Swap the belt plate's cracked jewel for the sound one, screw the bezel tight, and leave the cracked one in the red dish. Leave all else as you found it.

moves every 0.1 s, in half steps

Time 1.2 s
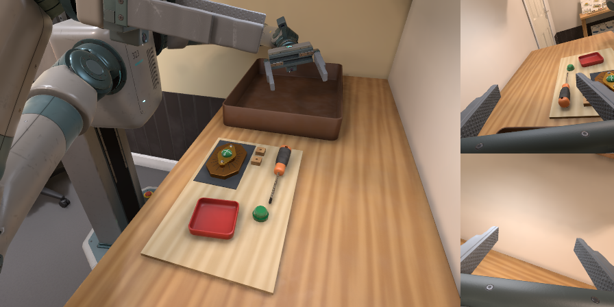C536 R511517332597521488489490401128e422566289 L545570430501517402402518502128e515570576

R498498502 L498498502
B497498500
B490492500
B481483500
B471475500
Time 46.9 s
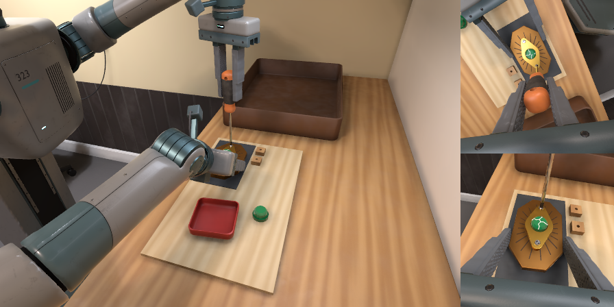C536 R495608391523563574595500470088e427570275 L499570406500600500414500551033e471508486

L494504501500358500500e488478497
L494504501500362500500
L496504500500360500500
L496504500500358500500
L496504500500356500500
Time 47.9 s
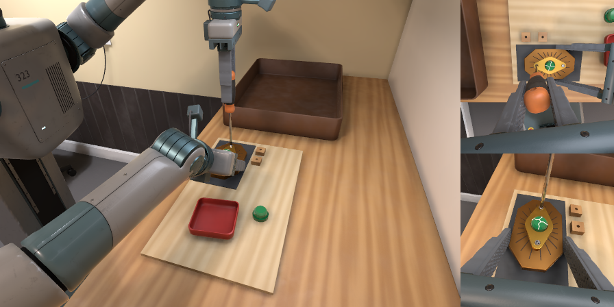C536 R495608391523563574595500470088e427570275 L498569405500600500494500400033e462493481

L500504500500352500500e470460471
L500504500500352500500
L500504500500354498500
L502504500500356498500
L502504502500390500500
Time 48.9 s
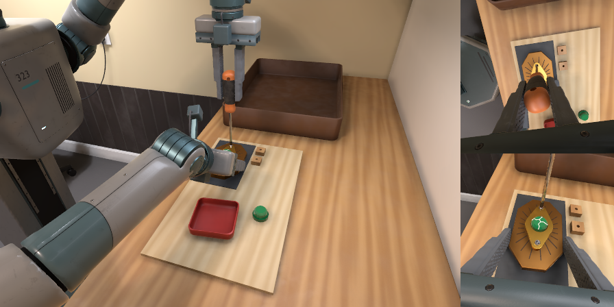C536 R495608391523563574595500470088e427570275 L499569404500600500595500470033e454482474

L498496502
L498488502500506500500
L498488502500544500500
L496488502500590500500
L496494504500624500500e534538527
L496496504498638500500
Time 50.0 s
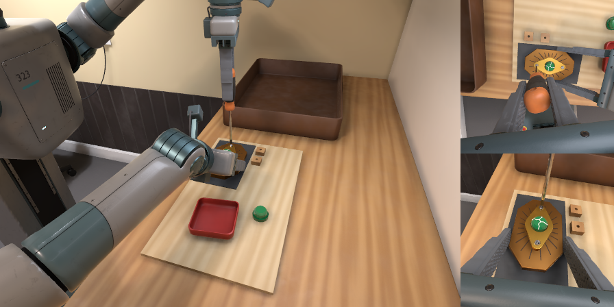C536 R495608391523563574595500470088e427570275 L499568405500600501482501402033e463494482

L497498506500644502500e529546515
L499498506498644500500
L499498506498644500500
L499500506500646500500
L500500504500646500500e522542502
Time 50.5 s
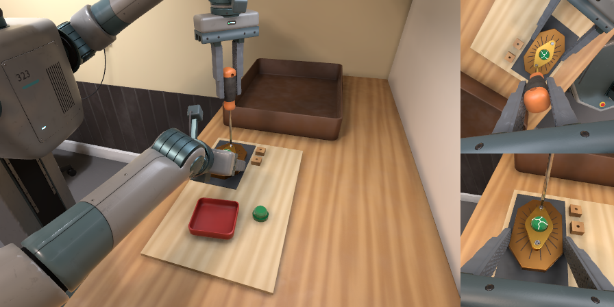C536 R495608391523563574595500470088e427570275 L499568406500600500406500466033e468503485

L502498502500644500500
L502498502500644500500
L502498502500644500500
L502498502500644500500e518538496
L502498502500644500500
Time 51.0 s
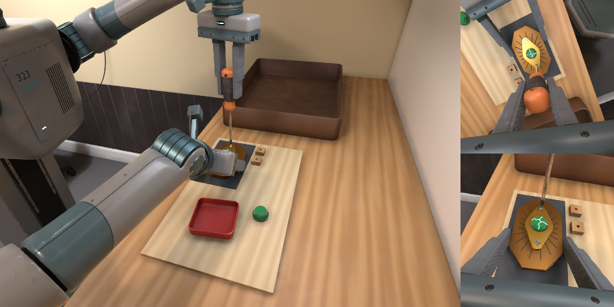C536 R495608391523563574595500470088e427570275 L499568406500600500423500564033e472511486

L500498500500644500500
L500498500500646500500
L500498500500646500500e513530489
L498500498500644500500
L498502498500636500500
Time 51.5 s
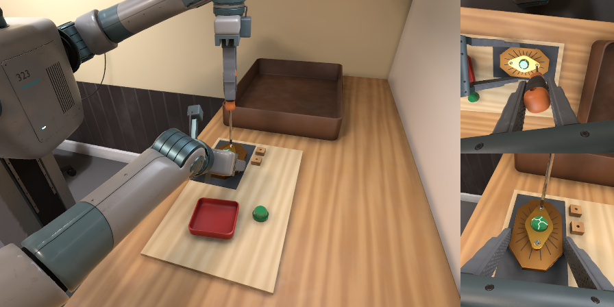C536 R495608391523563574596500470088e427570275 L500568405500600500517500599033e475517485

L498508500500598500500
L498512502500546500500
L498510504500474500500
L498506504500416500500
L497506506500378500500e492478503
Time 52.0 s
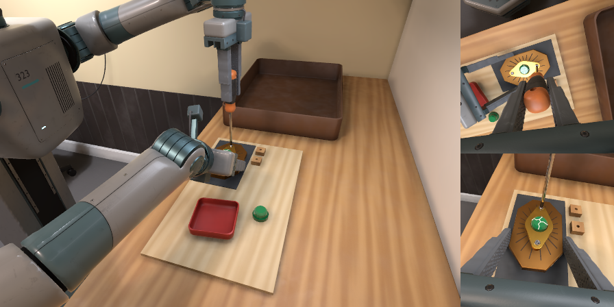C536 R495608391523563574595500470088e427570275 L500569405500600500538500592033e476520485

L497506506500360500500
L495504506500354500500
L495504506500354500500
L496504504500354500500
L494504503500354500500e488470499
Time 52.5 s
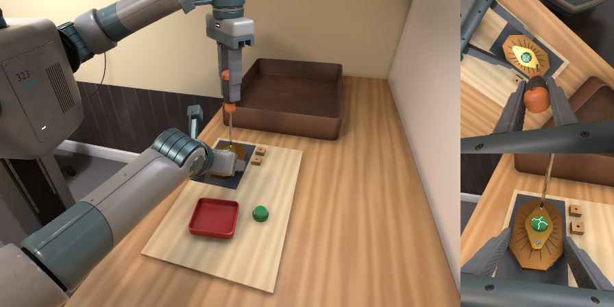C536 R495608391523563574595500470088e427570275 L500569406500600500442500582033e473514486

L494504503500352500500
L494504501500352500500
L494504501500352500500e484466497
L494504501500352500500
L494504499500354500500
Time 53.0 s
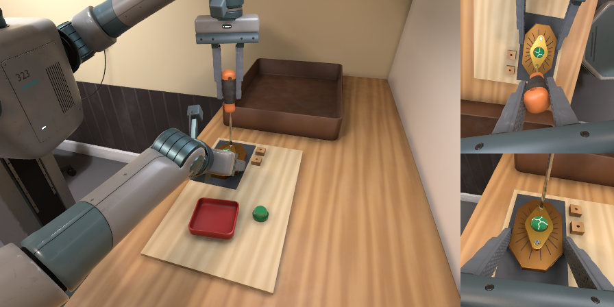C536 R495608391523563574595500470088e427570275 L499569406500600500400500490033e470506485

L496504500500354500500e481464490
L496504500500354500500
L496504498500352500500
L496504498500352500500
L498504498500352500500e476460482
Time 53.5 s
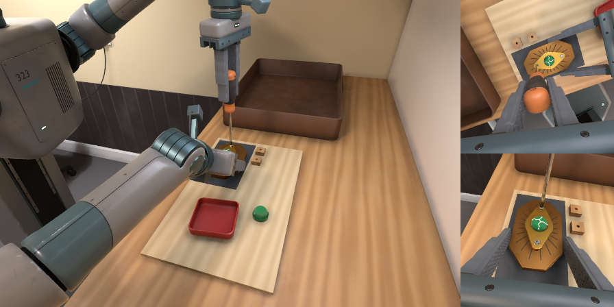C536 R495608391523563574595500470088e427570275 L499569405500600501458501409033e466498483

L498504498498354500500
L498504500500354500500
L500504498500354498500
L500504500500352500500e469460469
L502504500500352500500
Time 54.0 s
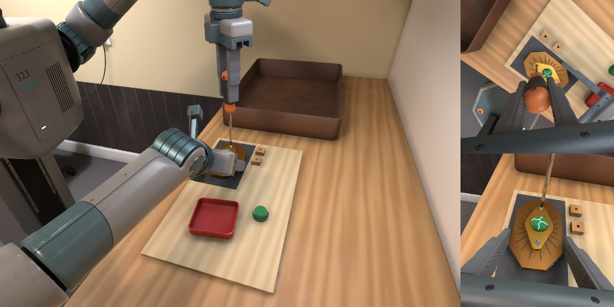C536 R495608391523563574595500470088e427570275 L499569404500600500557500418033e459489479

L502504502500360500500
L500504502500398500500
hold
hold
L498504502500492500500
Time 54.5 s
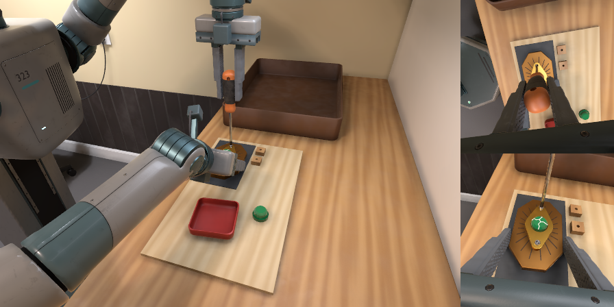C536 R495608391523563574595500470088e427570275 L499569404500600500595500469033e455483475

hold
hold
hold
L498496502
L498488504500506500500
L498488504500546500500
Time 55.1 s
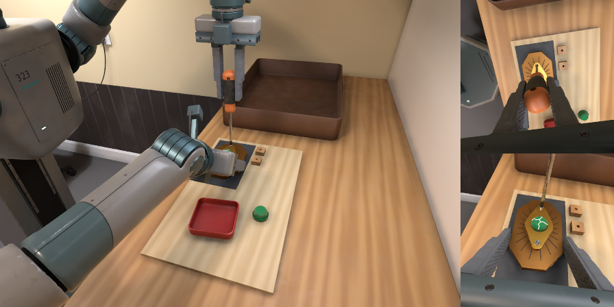C536 R495608391523563574596500470088e427570275 L499569404500600500595500469033e454483474

L496488504500590500500
L496494504500624500500
L496496504498638500500
L496498504498642500500e536546525
L496498504500644500500
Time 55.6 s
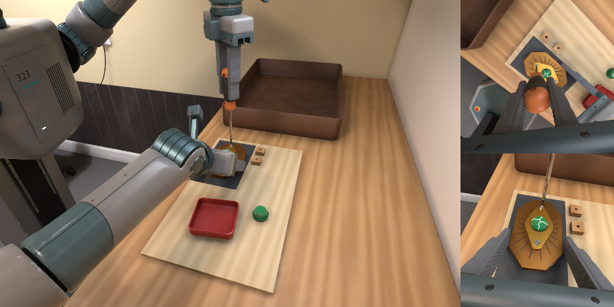C536 R495608391523563574596500470088e427570275 L499568404500600500543500410033e460490480

L495498506500644500500
L495498506500644500500
L497498506500644500500e529546515
L497498506500644500500
L499498506500644500500
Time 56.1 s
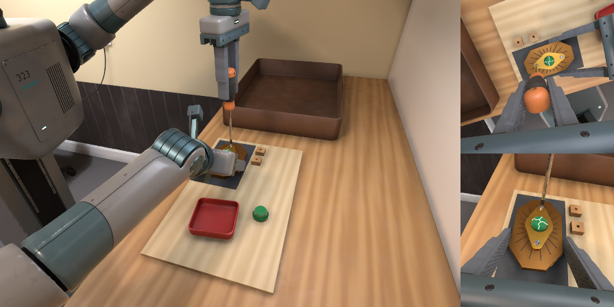C536 R495608391523563574595500470088e427570275 L498568405500600500444501417033e466498484

L499498506500644502500
L502498504500644502500e524544504
L502500504500646502500
L502498504500646500500
L500498502500644500500
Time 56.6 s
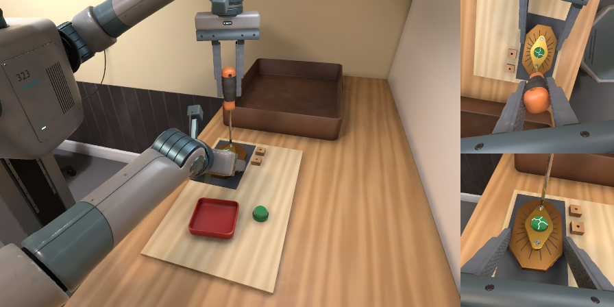C536 R495608391523563574595500470088e427570275 L499568406500600500400500507033e471507486

L502498502500644500500e516536497
L502498502500644500500
L502498502500644500500
L500498500500644500500
L500498500500644500500e513532491
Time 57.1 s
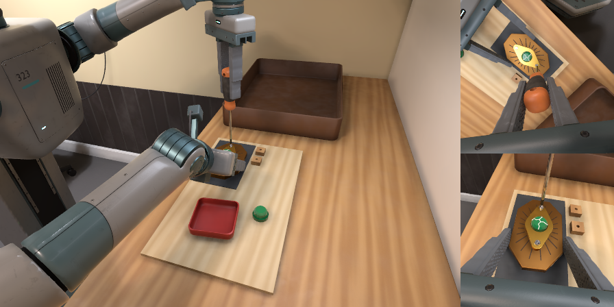C536 R495608391523563574595500470088e427570274 L500568406500600500456500590033e474515486

L500498498500646500500
L500500498500646500500
L498502498500638500500
L498508500500598500500
L498512502500546500500
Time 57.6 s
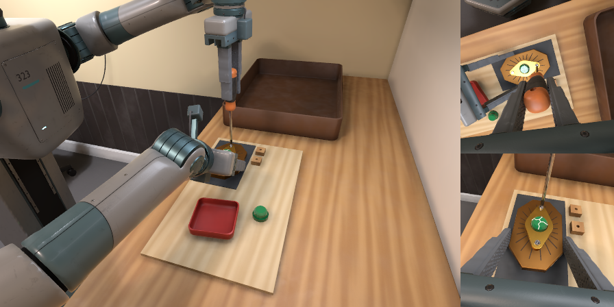C536 R495608391523563574595500470088e427570274 L500568405500600500549500587033e476521484

L498510504500474500500e500500500
L498506504500416500500e496486504
L497506506500376500500
L495506506500360500500
L495504506500354500500
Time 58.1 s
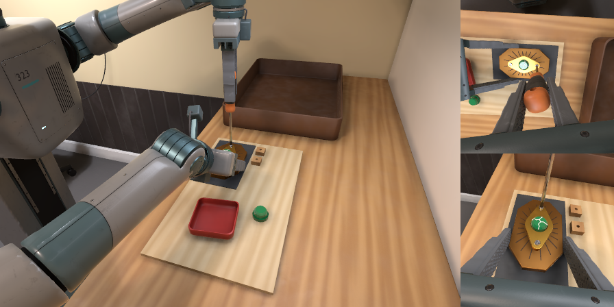C536 R495608391523563574595500470088e427570275 L500569405500600500500500600033e475518485

L495504506500354500500e490474503
L495504506500354500500
L496504504500354500500
L494504503500352500500
L494504503500352500500e486468499
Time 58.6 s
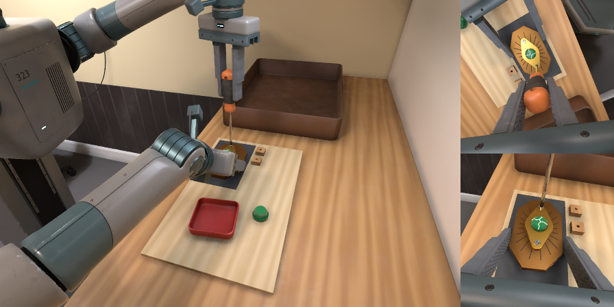C536 R495608391523563574595500470088e427570275 L499569406500600500414500551033e473512486

L494504501500352500500
L494504501500354500500
L494504499500354500500e483466492
L496504500500354500500
L496504500498352500500
